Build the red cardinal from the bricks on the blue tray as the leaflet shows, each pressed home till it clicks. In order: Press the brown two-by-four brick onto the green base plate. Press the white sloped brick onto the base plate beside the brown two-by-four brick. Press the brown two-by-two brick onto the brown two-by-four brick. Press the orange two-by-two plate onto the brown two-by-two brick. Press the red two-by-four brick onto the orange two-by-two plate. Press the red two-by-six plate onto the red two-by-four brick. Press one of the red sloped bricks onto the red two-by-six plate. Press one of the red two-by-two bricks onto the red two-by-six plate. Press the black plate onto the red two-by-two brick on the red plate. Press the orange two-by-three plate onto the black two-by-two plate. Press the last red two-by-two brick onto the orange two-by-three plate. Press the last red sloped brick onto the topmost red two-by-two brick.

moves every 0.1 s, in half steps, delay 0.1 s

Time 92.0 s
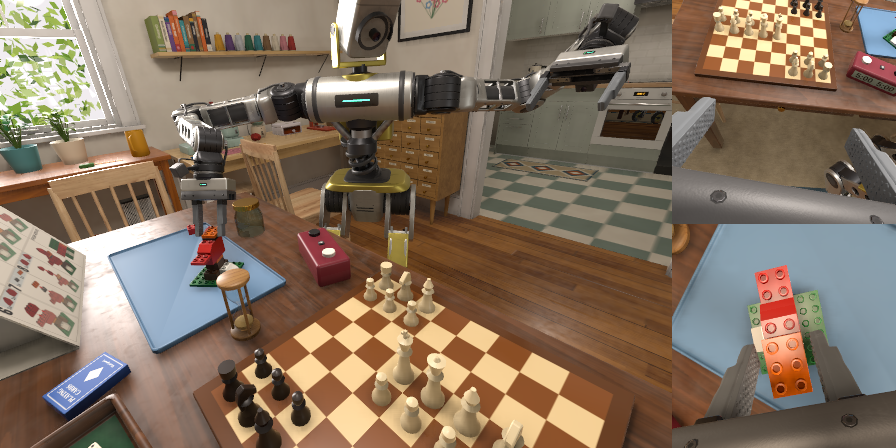C526 R418583411495592460401500511044e385529496 L604524410437561451441505581110e638526500

R480456528500514500500
R464472553502524499500
R451494569502530499500
R448516575502534499500
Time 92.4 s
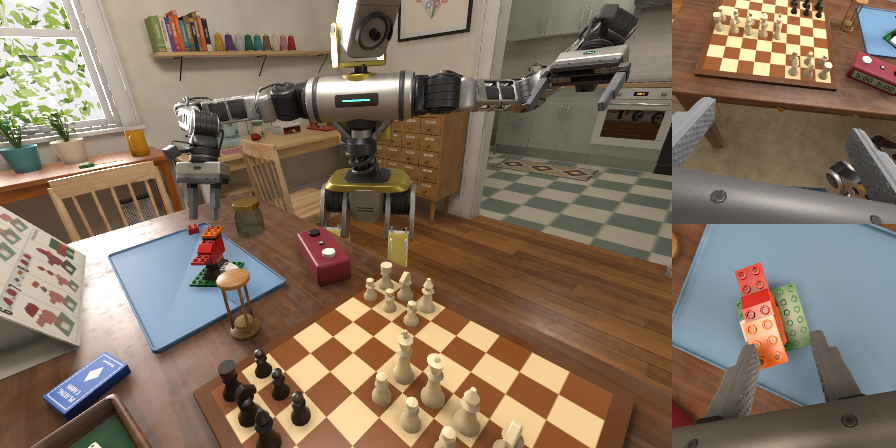C526 R413575419491592461403500523044e385525503 L604524410437561451441505581110e638526500

R446528576502536499500
R446530576502534499500
R446532576500534500500
R445534578501534502500e521472565
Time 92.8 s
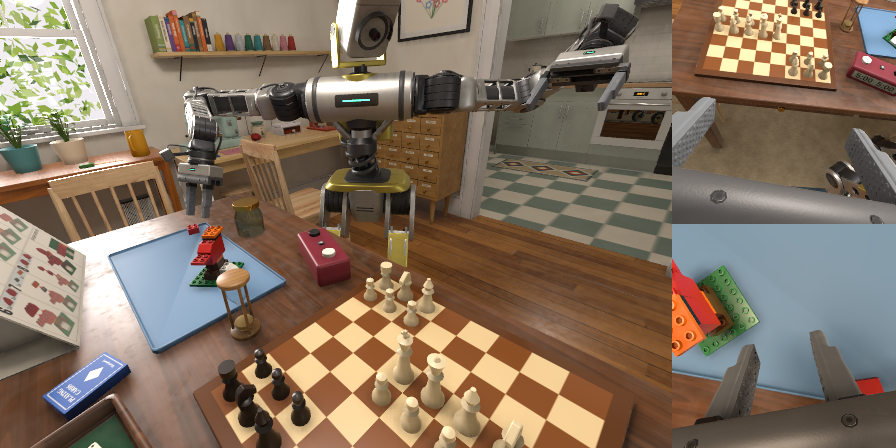C526 R401581436482592466412500548044e387518520 L604524410437561451441505581110e638526500

R444534577502534499500
R446534576502534499500
R447536577502536499500
R446536576502536499500
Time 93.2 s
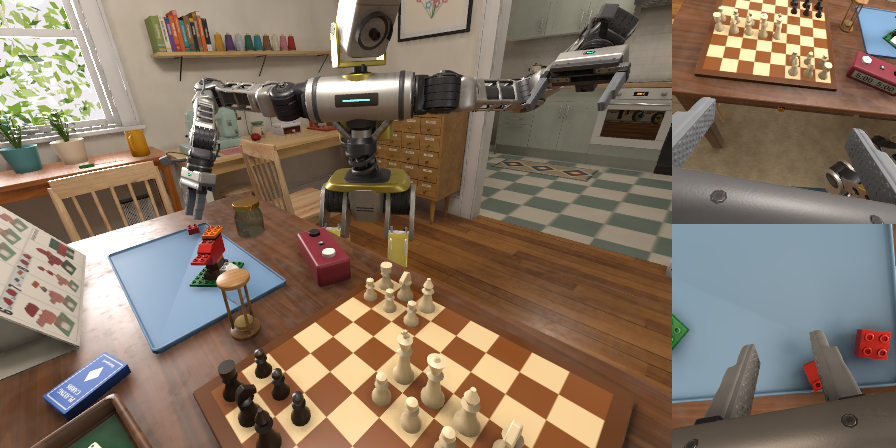C526 R389589453474592472428500569044e392511533 L604524410437561451441505581110e638526500

R447538573502534499500
R451540569502530499500
R465538551500522500500
R480534528500512500500
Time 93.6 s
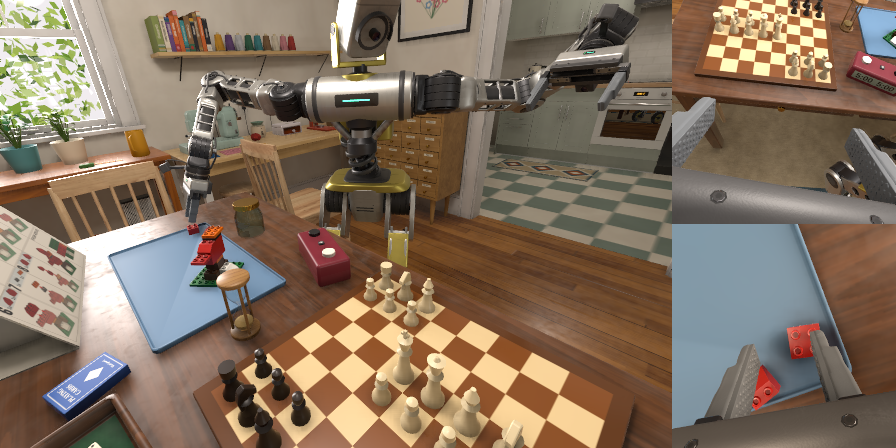C526 R378597469469593480447500585044e396507539 L604524410437561451441505581110e638526500

R492522511
hold
hold
hold
R500510500500500500494
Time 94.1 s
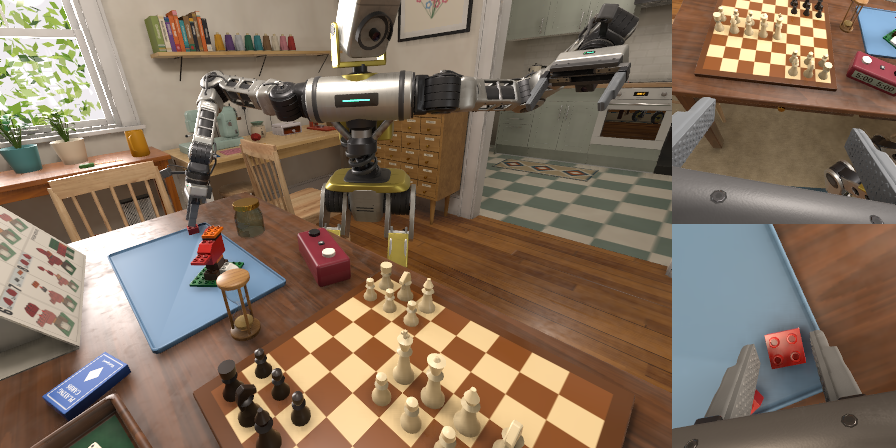C526 R376601471468593481450500586044e396507539 L604524410437561451441505581110e638526500

R499520498
R499522498
R498520501
R501512502
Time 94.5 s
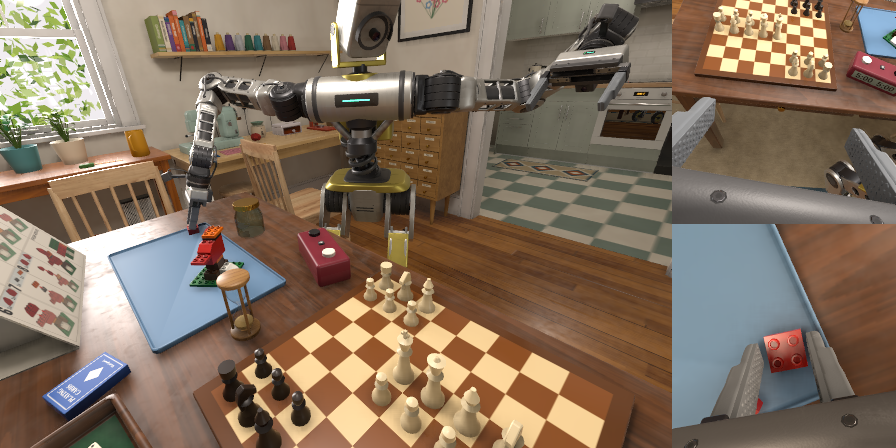C526 R376604471468593481450500586038e394508537 L604524410437561451441505581110e638526500

R500504500
hold
hold
R500500500500500500462
hold
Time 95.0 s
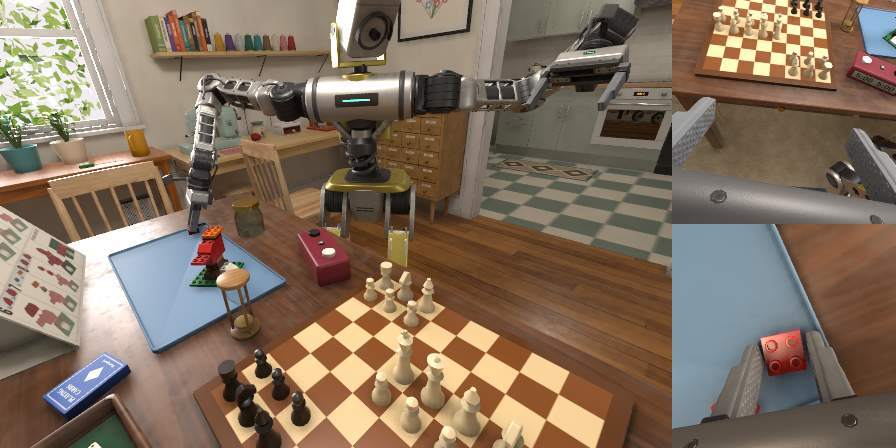C526 R376606471468593481450500586038e394509537 L604524410437561451441505581110e638526500

hold
hold
R500496500
R503476496
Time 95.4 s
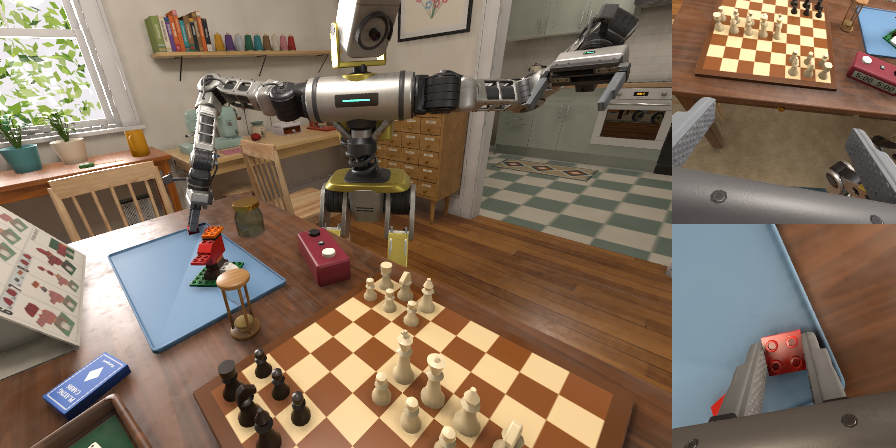C526 R376606471468593481450500586030e394509537 L604524410437561451441505581110e638526500

R508456489500496500500
R523446469500486500500
R540446445500474500500
R549452431500468500500
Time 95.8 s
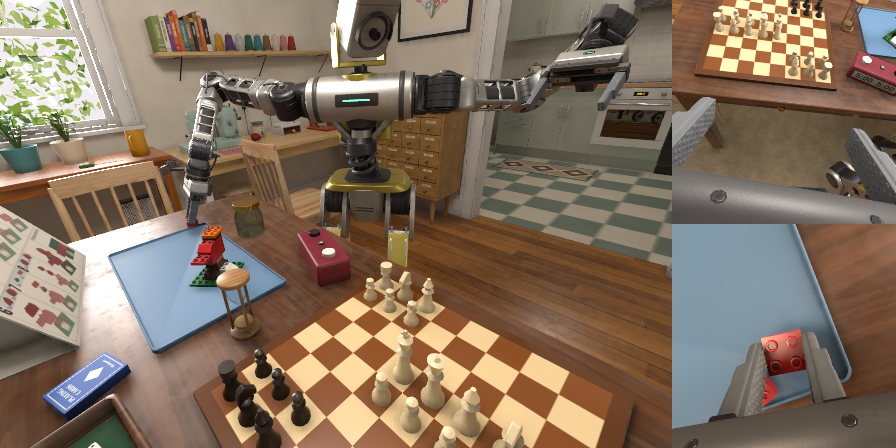C526 R379596466469593479444500583030e395507539 L604524410437561451441505581110e638526500

R552456425500466500500
R554458424500466500500
R556462423500466500500
R554464424500466500500
